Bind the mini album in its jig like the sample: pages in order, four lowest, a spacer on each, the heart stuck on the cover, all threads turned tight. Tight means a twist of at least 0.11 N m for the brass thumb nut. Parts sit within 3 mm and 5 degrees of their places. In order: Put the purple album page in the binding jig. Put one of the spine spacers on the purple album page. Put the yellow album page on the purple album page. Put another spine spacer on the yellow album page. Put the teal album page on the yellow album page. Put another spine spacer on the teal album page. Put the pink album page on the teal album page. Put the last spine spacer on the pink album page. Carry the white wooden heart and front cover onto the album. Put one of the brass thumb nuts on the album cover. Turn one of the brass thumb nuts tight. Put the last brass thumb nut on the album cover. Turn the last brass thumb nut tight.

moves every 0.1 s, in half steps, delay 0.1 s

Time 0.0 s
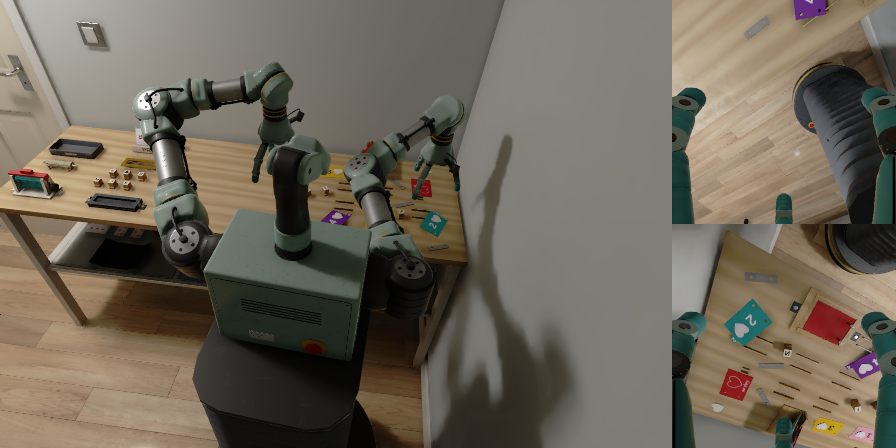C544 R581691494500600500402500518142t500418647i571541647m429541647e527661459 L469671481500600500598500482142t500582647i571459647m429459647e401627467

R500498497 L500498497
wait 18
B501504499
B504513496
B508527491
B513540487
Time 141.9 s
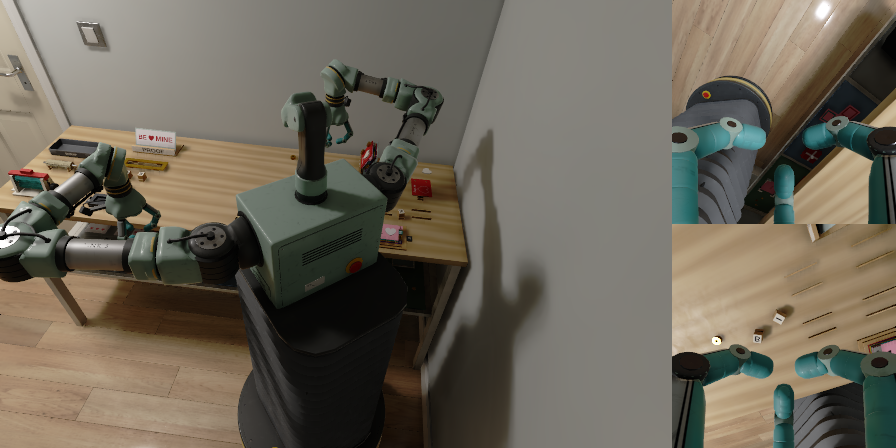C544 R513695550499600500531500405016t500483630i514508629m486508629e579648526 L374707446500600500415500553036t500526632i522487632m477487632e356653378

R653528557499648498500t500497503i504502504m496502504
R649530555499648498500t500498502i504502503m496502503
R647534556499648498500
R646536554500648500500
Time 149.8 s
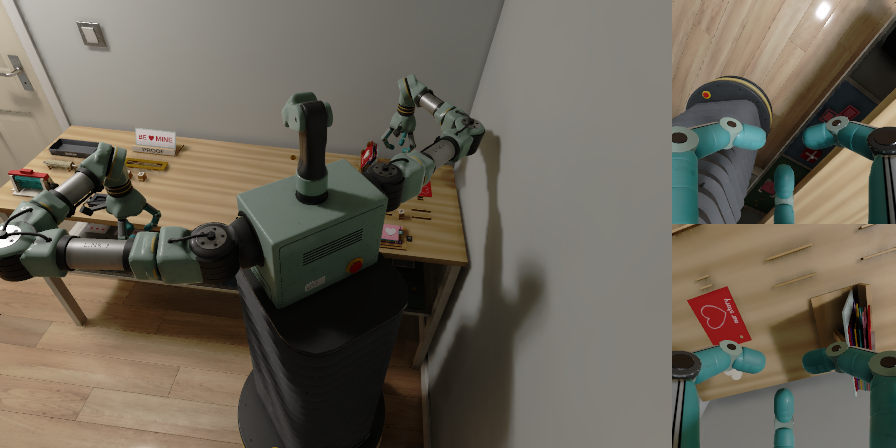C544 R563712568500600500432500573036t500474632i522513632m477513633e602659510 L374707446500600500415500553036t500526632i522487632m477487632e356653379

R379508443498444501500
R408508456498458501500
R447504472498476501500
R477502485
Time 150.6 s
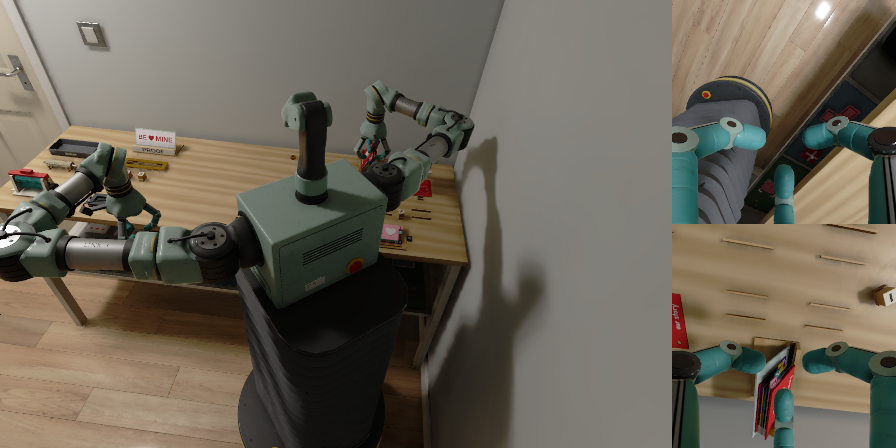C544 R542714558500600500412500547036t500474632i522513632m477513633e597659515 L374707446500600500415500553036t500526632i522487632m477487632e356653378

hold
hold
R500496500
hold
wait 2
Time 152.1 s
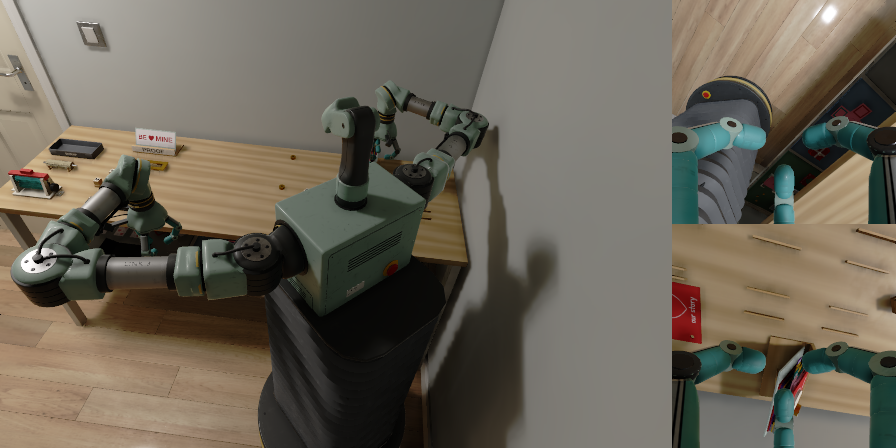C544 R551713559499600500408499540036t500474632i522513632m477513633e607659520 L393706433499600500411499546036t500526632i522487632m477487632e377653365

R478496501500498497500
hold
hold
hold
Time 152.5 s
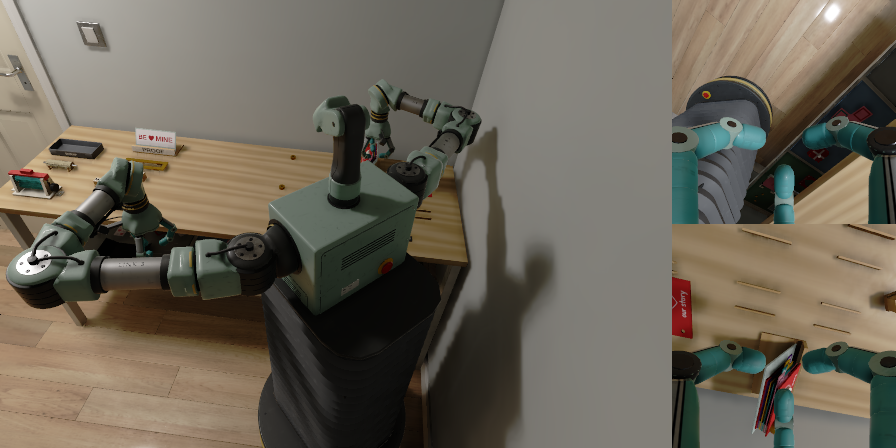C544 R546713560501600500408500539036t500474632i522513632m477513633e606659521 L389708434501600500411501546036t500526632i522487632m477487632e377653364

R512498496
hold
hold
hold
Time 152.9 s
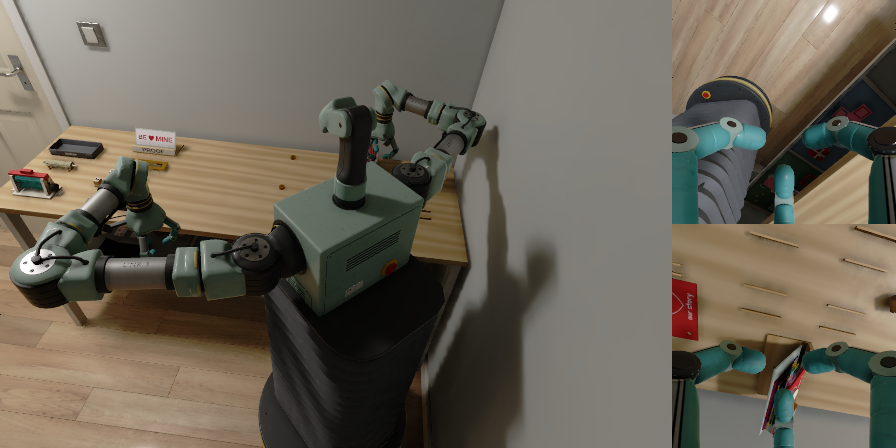C544 R548714560500600500408500539036t500474632i522513632m477513633e607659521 L391707433500600500411500546036t500526632i522487632m477487632e378653364

hold
hold
R506496501500498500500
R523492518500492500500
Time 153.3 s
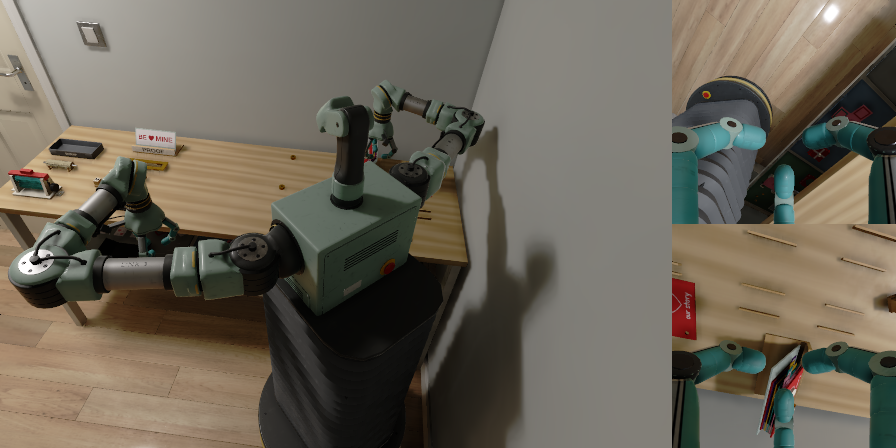C544 R548714560500600500408500539036t500474632i522513632m477513633e607659521 L391708433500600500411500546036t500526632i522487632m477487632e378653364

R542488541499482498500
R573486566499472498500
R595488582499464498500
R614496588499462498500
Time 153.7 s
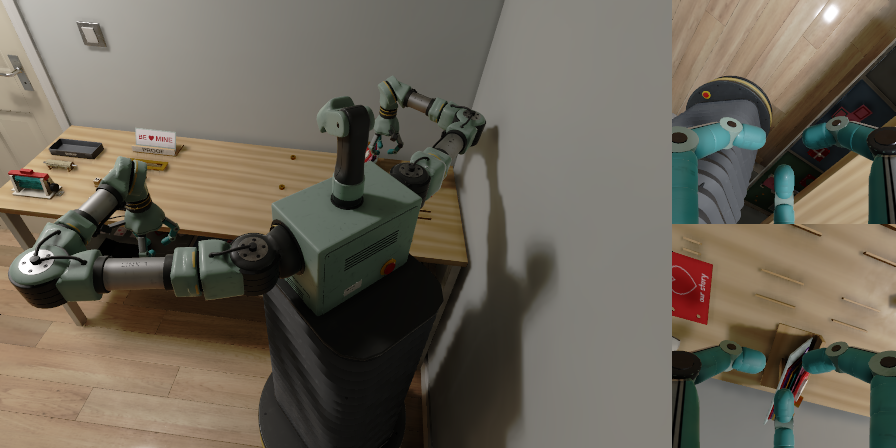C544 R557712569501600499403501526036t500474632i522513632m477513633e608658520 L390708433500600500411500546036t500526632i522487632m477487632e378653364

R623506581499460498500
R624530568498458497500
R620554556498454497500
R615578545498450497500
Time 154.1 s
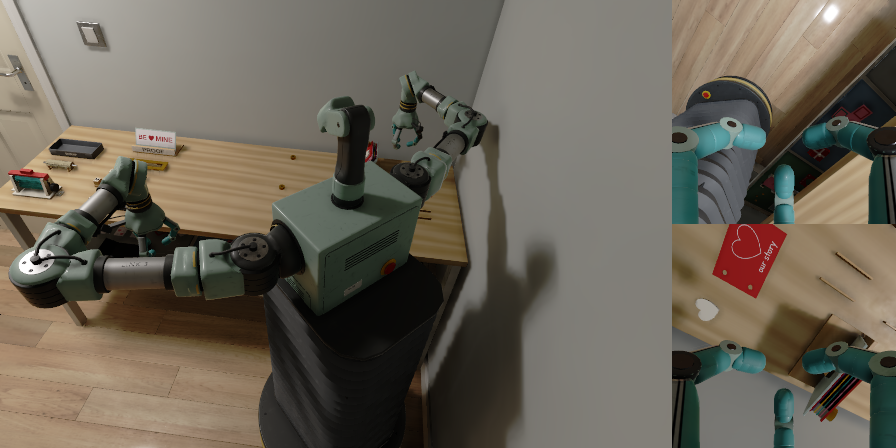C544 R575715580501600498400501506036t500474632i522513632m477513633e608658520 L391707433500600500411500546036t500526632i522487632m477487632e378653364

R613590536499448498500
R613592526499446498500
R612588517499448498500
R589578509499458498500
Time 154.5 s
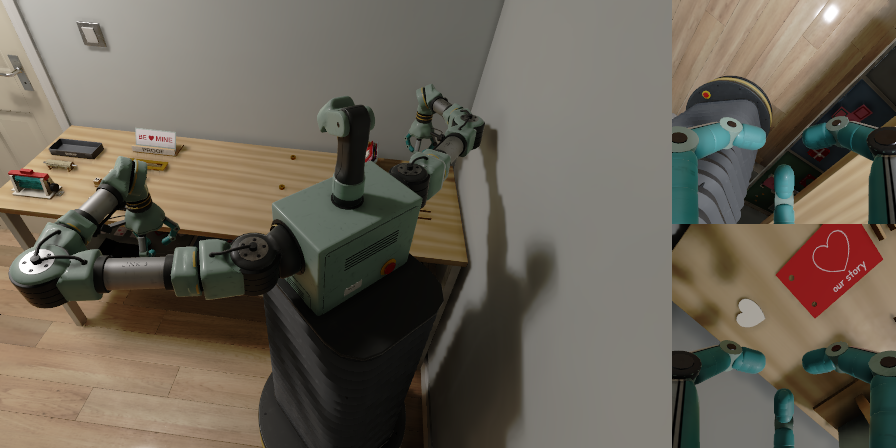C544 R594730586503600496403502477036t500474632i522513632m477513633e608662520 L391707433500600500411500546036t500526632i522487632m477487632e378653364

R560566504499470498500
R529542499500482500500
R510518497
hold
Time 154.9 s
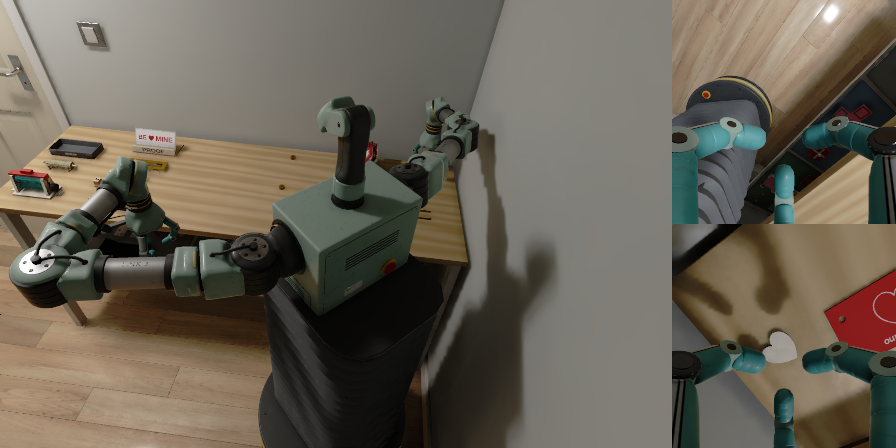C544 R604741588504600496408502460036t500474632i522513632m477513633e606666521 L391707433500600500411500546036t500526632i522487632m477487632e378653364

hold
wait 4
R498496497
hold
hold
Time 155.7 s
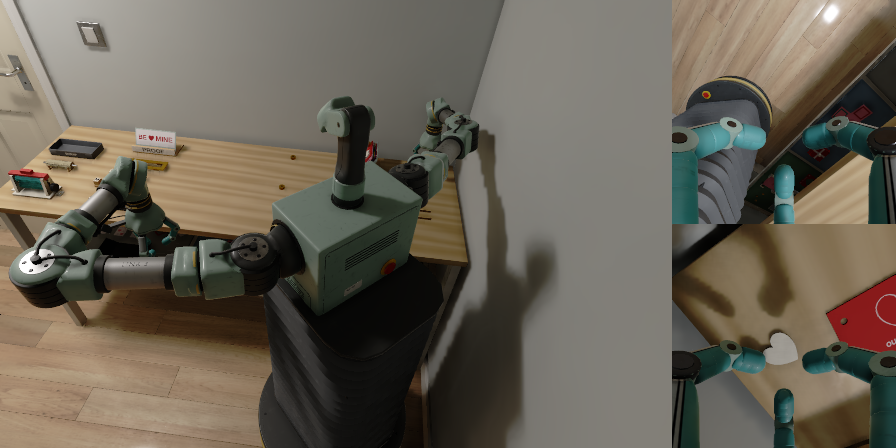C544 R604741588504600496408502460036t500474632i522513632m477513633e606666521 L391707433500600500411500546036t500526632i522487632m477487632e378653364

hold
R502512499505496504500
R504528499508492507500
R504538499508492507500
R503534498
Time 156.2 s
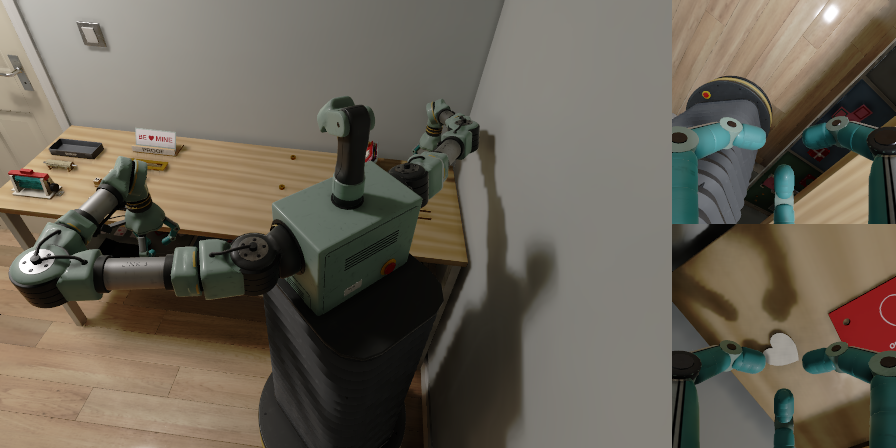C544 R604743588502600498409501458036t500474632i522513632m477513633e607667520 L391707433500600500411500546036t500526632i522487632m477487632e378653364

R500524497
R500516497
R499508498
hold
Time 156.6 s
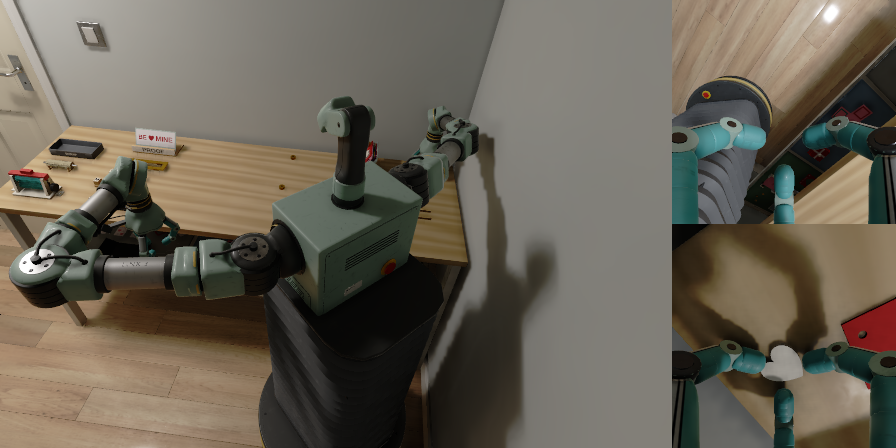C544 R604748588500600500410500457036t500474632i522513632m477513633e607669520 L391707433500600500411500546036t500526632i522487632m477487632e378653364

hold
R500498497
Rt500505500i496497500m504498500
hold
Rt500505500m504498500
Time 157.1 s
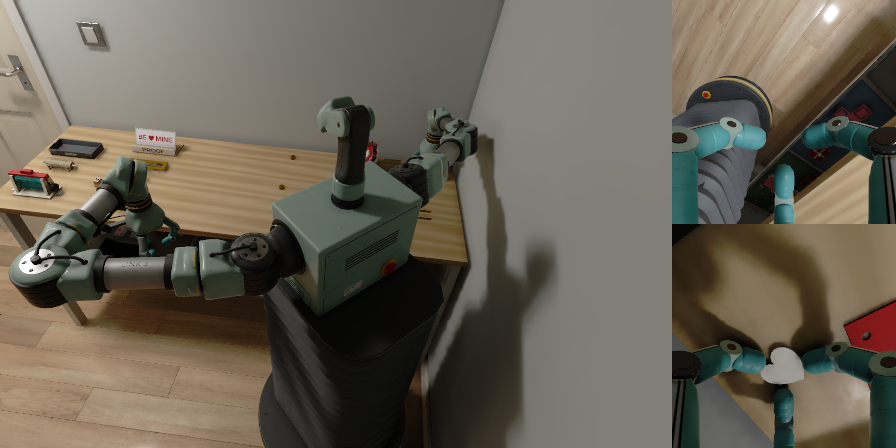C544 R604749588500600500410500457034t500475632i522513632m478513633e606669520 L391707433500600500411500546036t500526632i522487632m477487632e378653364

Rt500499500i500501500m504497500
Rm504497500
Rm504497500
Ri500499500m501500500
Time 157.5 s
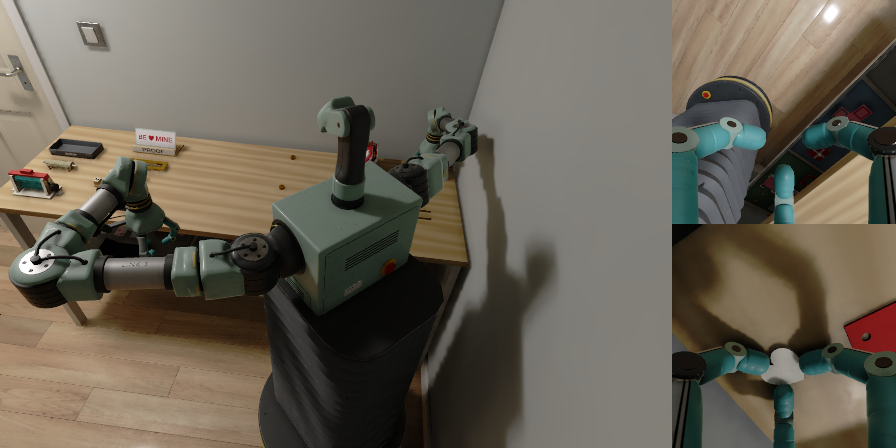C544 R605749588500600500410500457028t500477633i520512633m483510633e606669520 L391707433500600500411500546036t500526632i522487632m477487632e378653364

Rt500504498i495496497m504498497
hold
Rm504498497
R500494497t500505498i494496497m505497497
R499486496m506497497
R499474496t500506497i493495496m507496496
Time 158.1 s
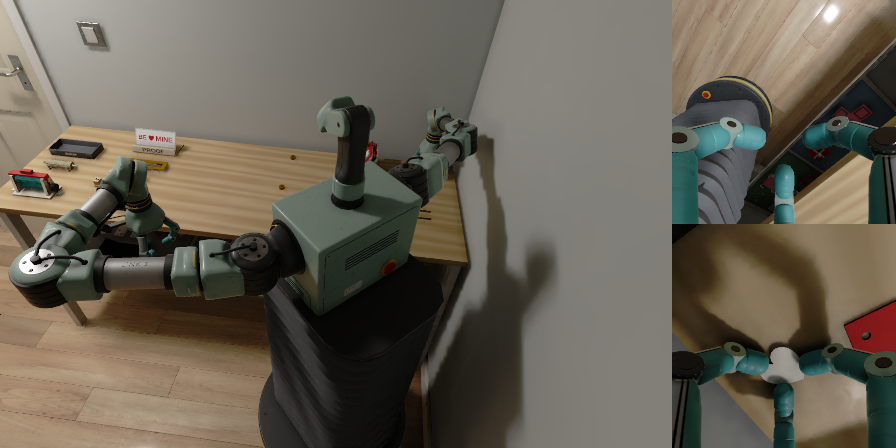C544 R604749588500600500410500457027t500477632i519512632m484509632e606669520 L391707433500600500411500546036t500526632i522487632m477487632e378653364

R499460496i492495495
R499448498t500506497i491496495m508495495
R500440497t500507496m508494494
R499438498i490495494m509494494
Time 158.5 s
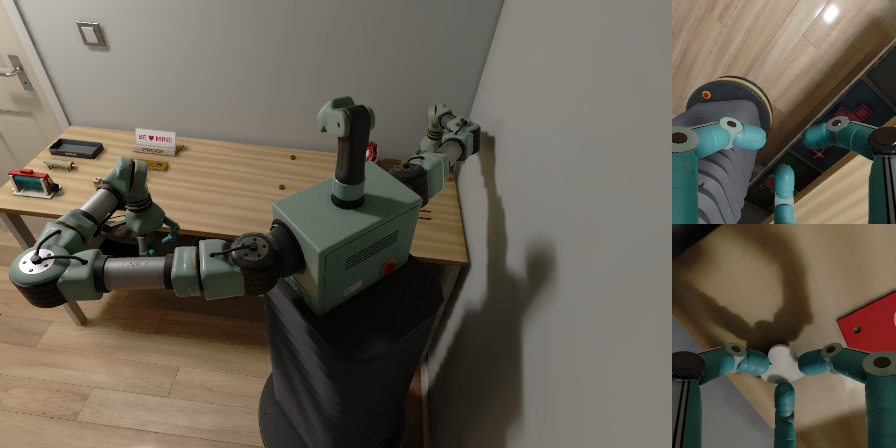C544 R604744588500600500410500457026t500478633i519511632m484510632e608667520 L391707433500600500411500546036t500526632i522487632m477487632e378653364

R499442496t500508495i489495493m510493493
R500454497
R500472497
hold
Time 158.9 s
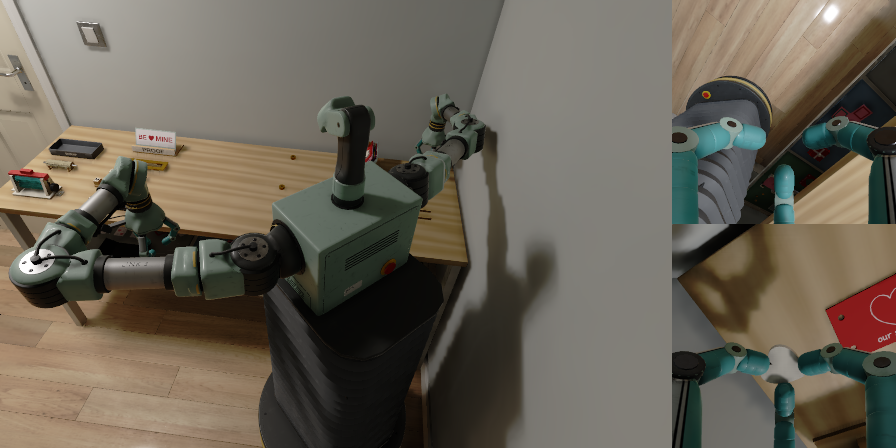C544 R604735588500600500410500457026t500478633i519511632m484510632e610664518 L391707433500600500411500546036t500526632i522487632m477487632e378653364

hold
hold
hold
R472478493501488502500
R443456490501476502500
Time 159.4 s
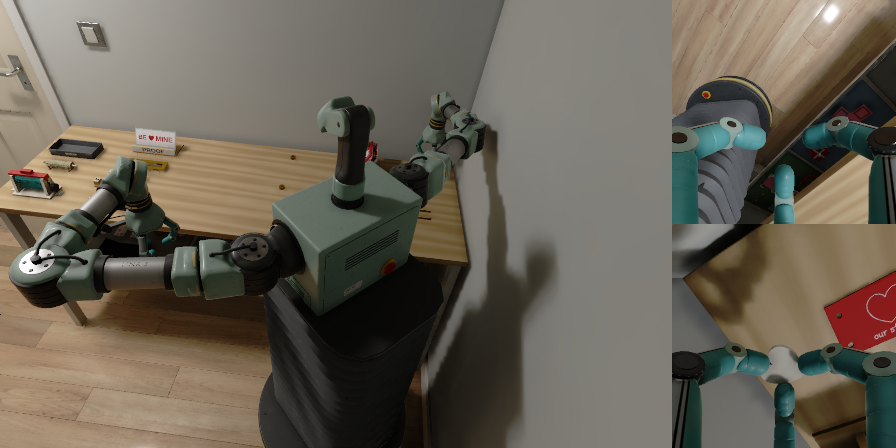C544 R604734588500600500410500457026t500478632i519511632m484510632e610663518 L391707433500600500411500546036t500526632i522487632m477487632e378653364

R407428484501462502500
R385410478500452500500
R371404466500446500500
R367408454500442500500e487472509 Le501500504
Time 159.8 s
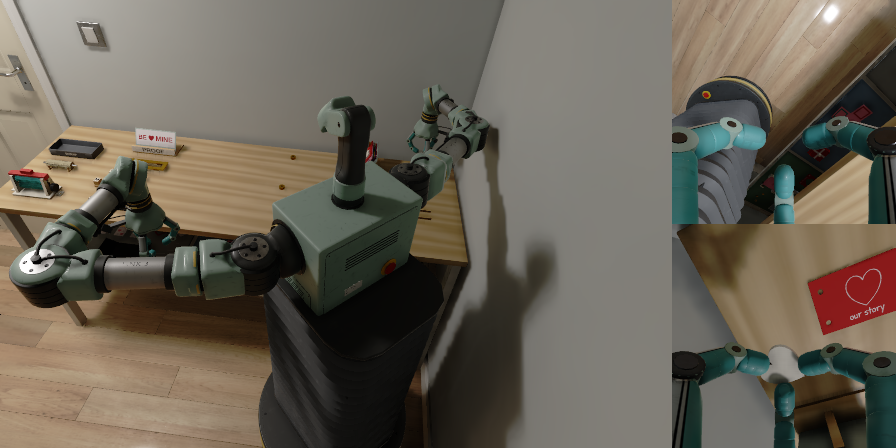C544 R592725586500600500419500442026t500478632i519511632m484510632e611661518 L391707433500600500411500546036t500526632i522487632m477487632e378653364

R364430436500440500500t500510495i487494492m511491492
R362454423500436500500t500511494i485494491m512491491
R363478407500432500500t500512493i484493490m514490490
R371496398500432500500m514490489
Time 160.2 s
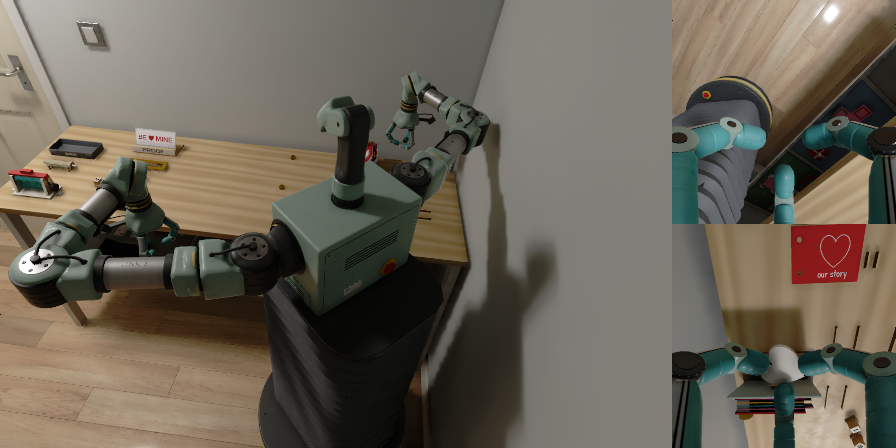C544 R570713578500600501443501418026t500478633i519511632m484510632e610657519 L391707433500600500411500546036t500526632i522487632m477487632e378653364

R398504404498442501500
R428510422498456501500
R460506452
R482504476498488501500
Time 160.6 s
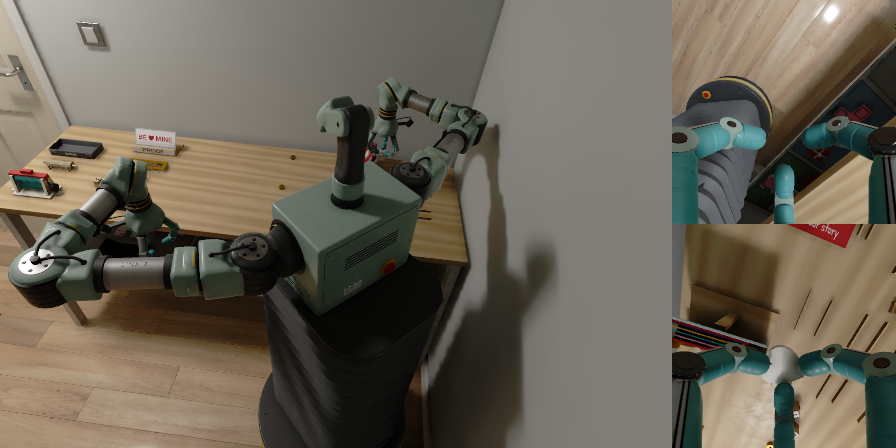C544 R551713562500600501475501403026t500478633i518511632m484510633e608658520 L390708433500600500411500546036t500526632i522487632m477487632e378653364

hold
R500498497
hold
hold
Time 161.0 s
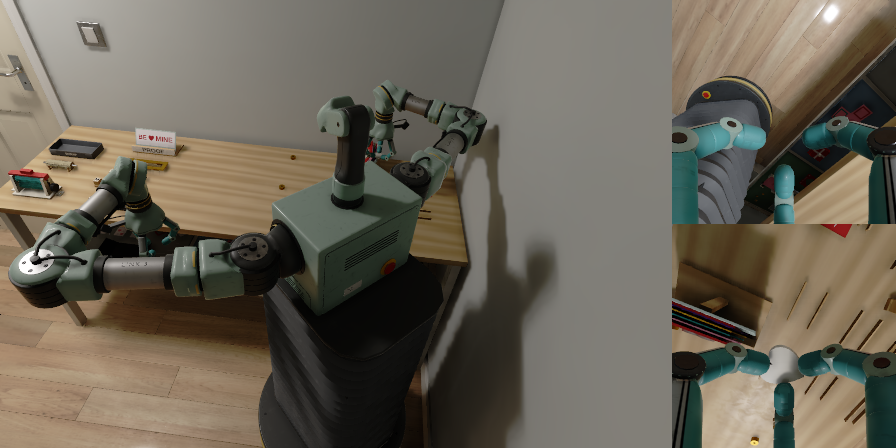C544 R549714560500600500480500402026t500478633i518511632m484510633e608658520 L391707433500600500411500546036t500526632i522487632m477487632e378653364

hold
hold
R502498499
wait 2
B503503497
B510512488
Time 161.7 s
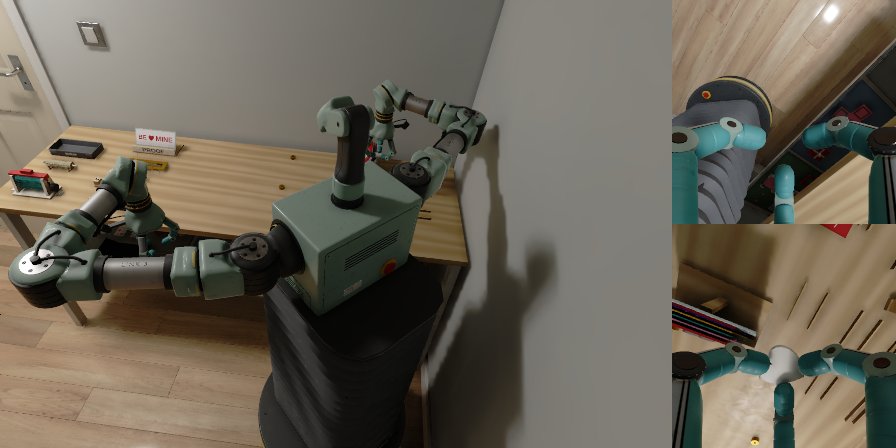C544 R549714560500600500479500402026t500478633i518511632m484510633e608658520 L391707433500600500411500546036t500526632i522487632m477487632e377653364

B521525476
B530536464
B537542458
B538543457
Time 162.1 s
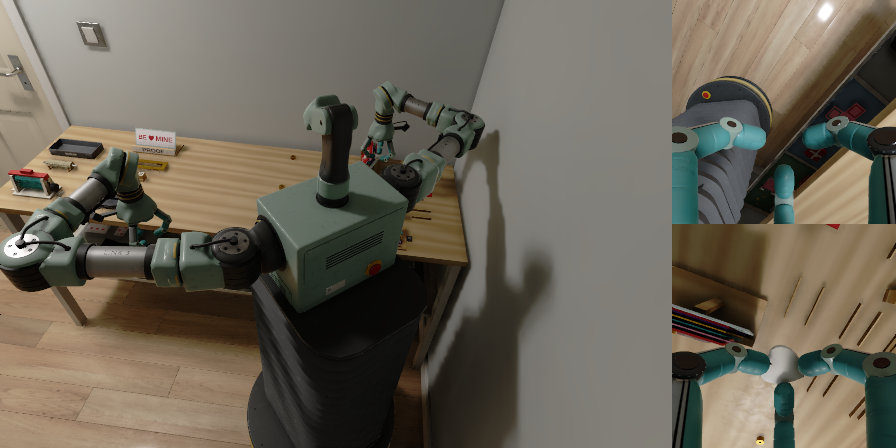C544 R547714558499600500473500404026t500478633i518511632m484510633e603658516 L380707443500600500415500552036t500526632i522487632m477487632e365654373

B534539461
B525530470
B514516483
B504506488
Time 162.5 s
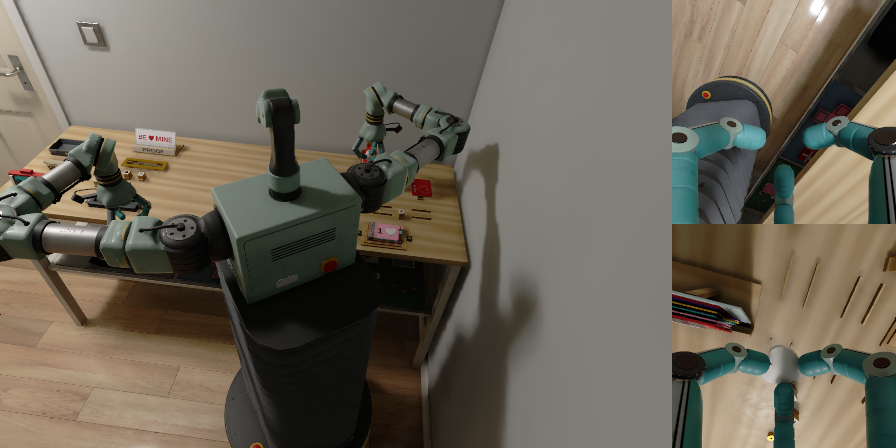C544 R541713556500600500463500407026t500478633i518511632m484510633e594658507 L363708458501600499420501560036t500526632i522487632m477487632e342653391

B498505479
B496510460
B495515447
B496515446
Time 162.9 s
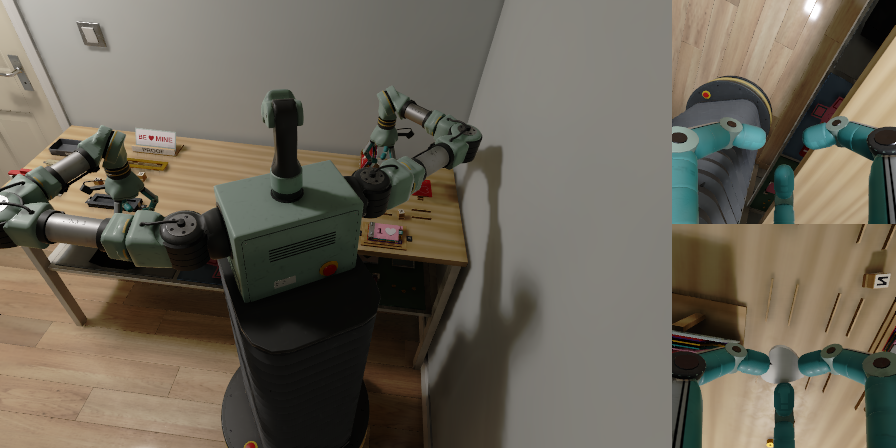C544 R553714549499600500456499410026t500478633i518511632m484510633e598658498 L368707464500600500425500566036t500526632i522487632m477487632e338653398

B497513458
B499507477
hold
hold
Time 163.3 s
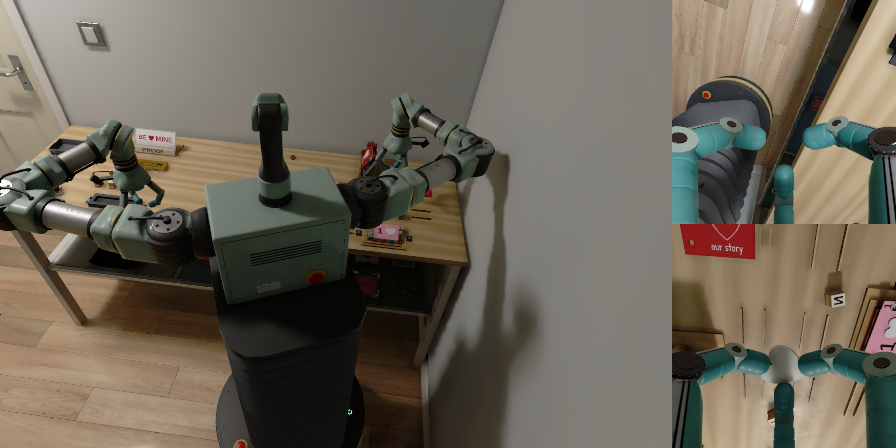C544 R561713538500600500448500415026t500478633i518511632m484510633e603658482 L369708473501600500432501573036t500526632i522487632m477487632e334653412

hold
hold
hold
hold
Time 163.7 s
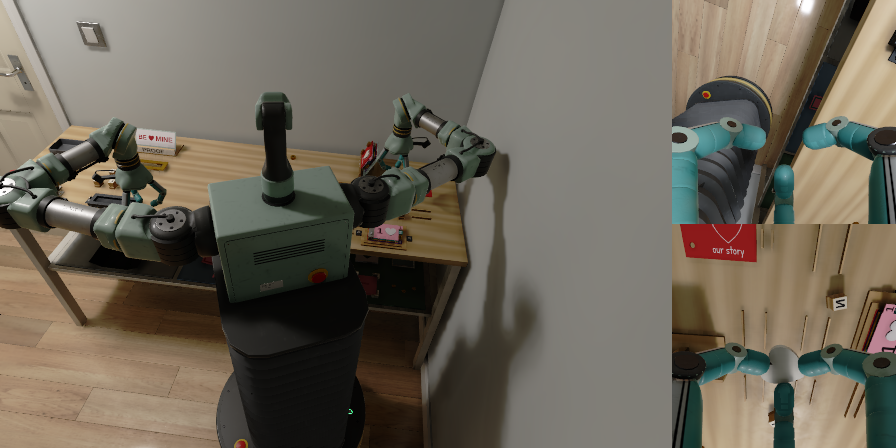C544 R562714539500600500448500415026t500478633i518511632m484510633e603658482 L370707473500600500432500573036t500526632i522487632m477487632e334653412

hold
Rt500512492i484494491m514489489
hold
hold
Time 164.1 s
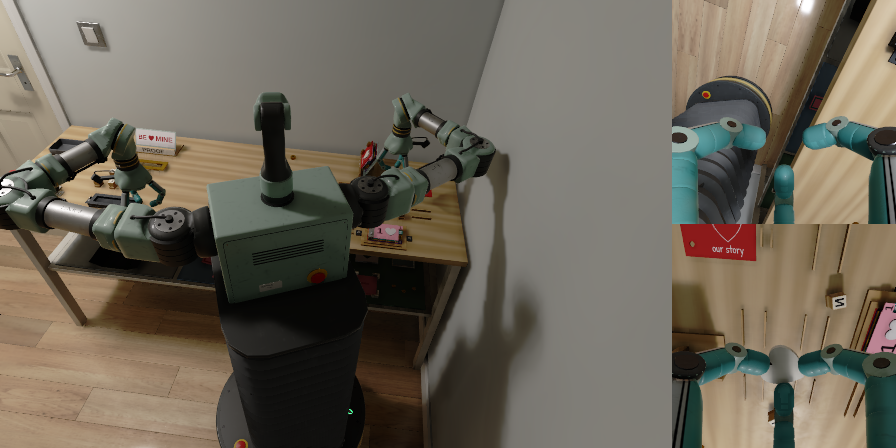C544 R562714539500600500448500415026t500478633i518512633m483509633e603658482 L370707473500600500432500573036t500526632i522487632m477487632e334653412

R518508514500520500500
R539520533500544500500
R571538550500572500500
R596550556500592500500
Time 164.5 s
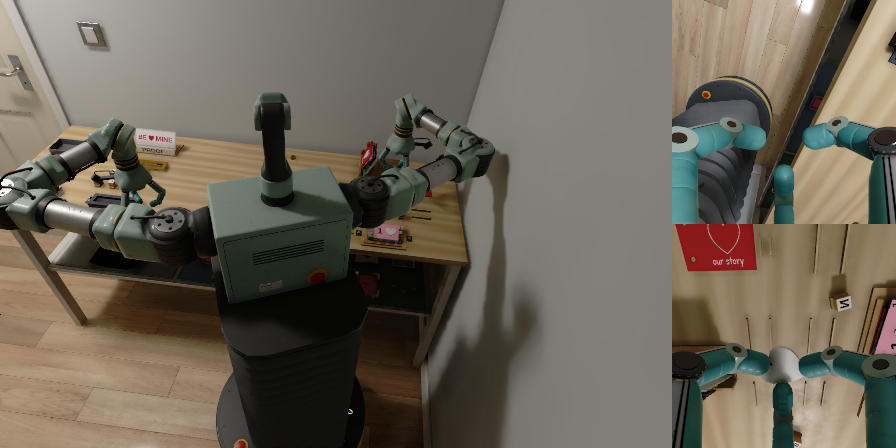C544 R565716542500600500437499423026t500478632i517513633m483508633e603658482 L370707473500600500432500573036t500526632i522487632m477487632e334653412

R613560556500602500500t500508495i490494494m513494492
R619568554502606499500t500509494i490492492m514494490
R613576553502606499500t500510494i488490491m515493489
R603584549500604497500t500511493i486490489m516492488
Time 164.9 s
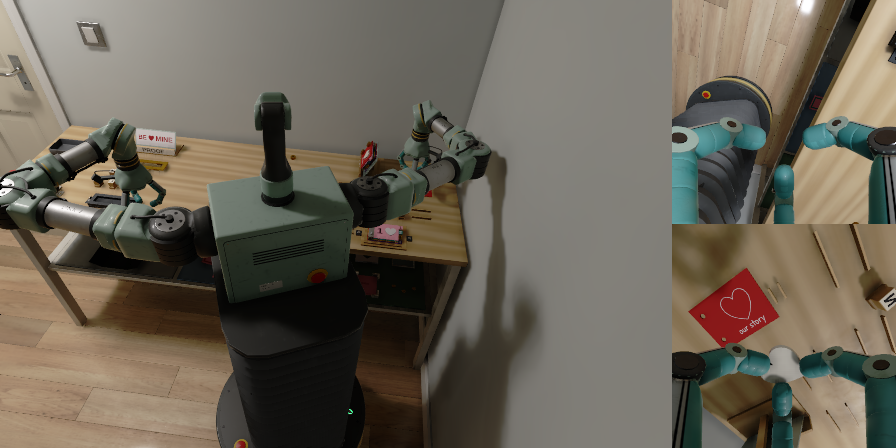C544 R583726552499600499405499469026t500478632i517513633m483508633e602661483 L370707473500600500432500573036t500526632i522487632m477487632e334653412

R576580539500582497500i486490489
R549568526502556499500
R523542511502528499500i486489489m516493488
Rt500510494i488490491m514494490
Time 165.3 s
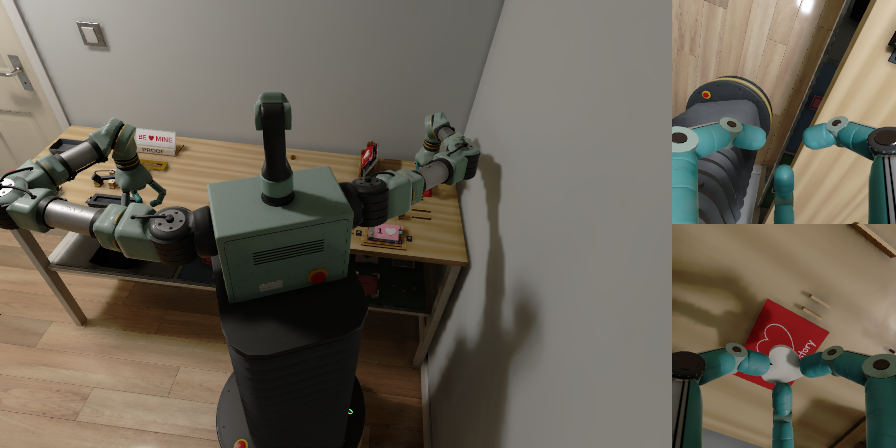C544 R595739558499600499401500514026t500478632i517513633m483508633e598667488 L370708473500600500432500573036t500526632i522487632m477487632e334653412

Rt500508495i491492493m512496492
hold
Ri490492493
Rm511495493
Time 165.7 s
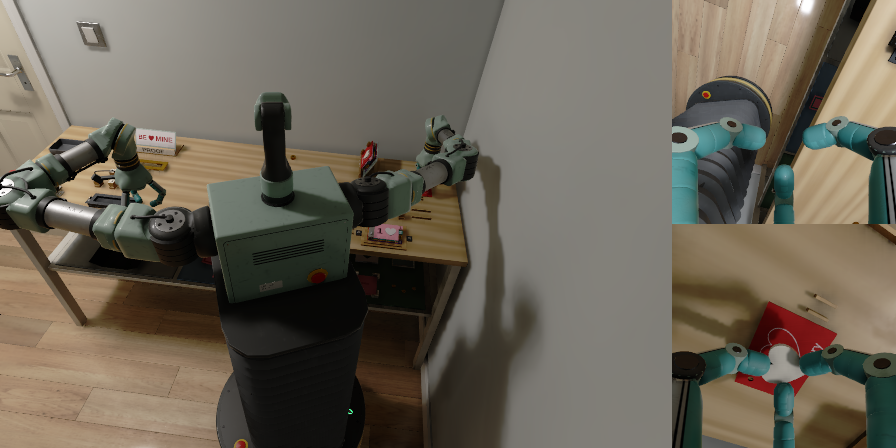C544 R596741558500600500401500517026t500478632i519512633m484509632e597668489 L370707473500600500432500573036t500526632i522487632m477487632e334653412

R502504499500502503500
R505516496495506506500
R506526495494508509500
R505528496
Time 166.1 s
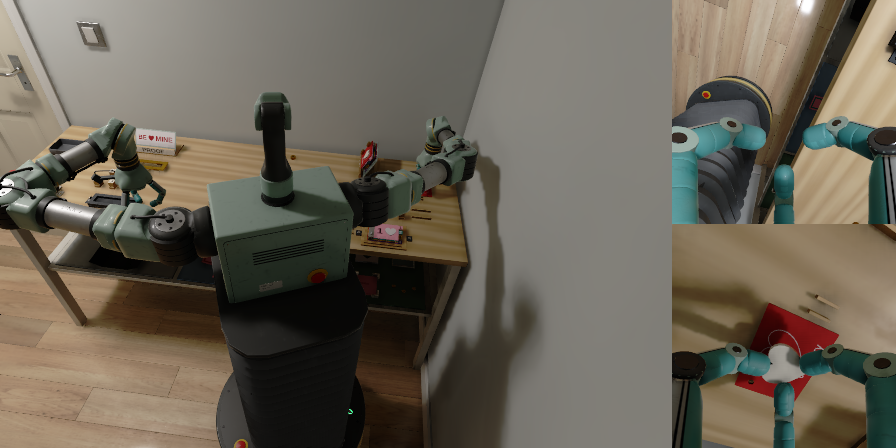C544 R597742558498600498402498518026t500478632i519512633m484509632e597668489 L370707473500600500432500573036t500526632i522487632m477487632e334653412

R502524496
R499518498t500508496i489492492m511495494
R498510497
hold
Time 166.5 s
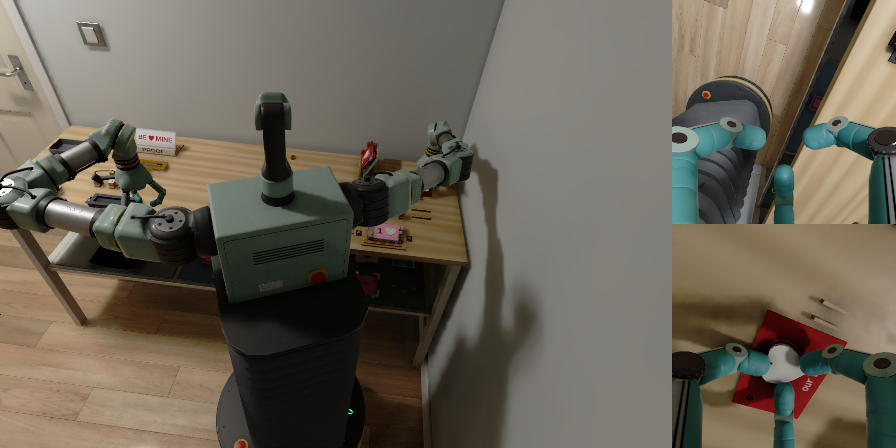C544 R597747558496600497402496520025t500478632i519512633m485509632e595671491 L370707473500600500432500573036t500526632i522487632m477487632e334653412

hold
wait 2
R500498500498504497500
R500500500495508494500
R498502501
